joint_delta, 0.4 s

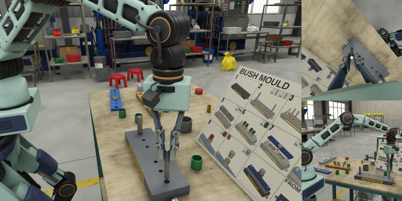R joints 42 47 -10 64 8 69 -111, 461 -457 123, 1 0 -100, -86 51 -1, 12. Torso joints 352. Base. Camera 289 -852 431, 29 88 -38, 95 -32 -1

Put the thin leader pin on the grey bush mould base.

R498500501514500486501494 B500500500
